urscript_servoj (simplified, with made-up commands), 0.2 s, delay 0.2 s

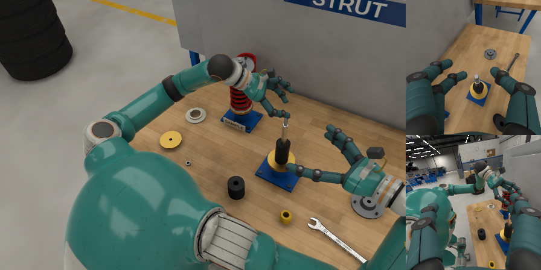R joints 43 59 54 115 -37 91 -100, 318 -295 486, 11 99 -7, 99 -12 -12, 126, tips 0 -75 146, 12 74 147, -12 74 147. L joints 101 29 -32 110 -122 87 -69, 508 -126 376, 45 -65 -61, -87 -47 -13, 55, tips 0 40 146, 12 -45 147, -12 -19 145. Torso joints 381. Base. Camera -118 -428 1076, 43 47 -77, 63 -76 -12
right: servoj([0.7583, 1.0306, 0.9427, 2.0027, -0.6506, 1.5798, -1.7445])
right: rq_move(0)
right: set_thumb([0.000, -0.075, 0.146])
right: set_index([0.012, 0.074, 0.147])
right: set_middle([-0.012, 0.074, 0.147])
left: servoj([1.7638, 0.4979, -0.5656, 1.9234, -2.1283, 1.5220, -1.2020])
left: rq_move(143)
left: set_thumb([0.000, 0.040, 0.146])
left: set_index([0.012, -0.045, 0.147])
left: set_middle([-0.012, -0.019, 0.145])
set_torso([0.381])
set_base([0.000, 0.000, 0.0000])

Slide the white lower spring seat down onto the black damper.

right: servoj([0.7558, 1.0269, 0.9419, 2.0041, -0.6521, 1.5810, -1.7458])
left: servoj([1.5598, 0.6465, -0.4805, 2.1092, -2.1049, 1.5219, -1.2296])
left: rq_move(99)
left: set_thumb([0.000, 0.048, 0.146])
left: set_index([0.012, -0.047, 0.147])
left: set_middle([-0.012, -0.046, 0.147])
set_torso([0.382])
set_base([0.000, 0.000, 0.0001])
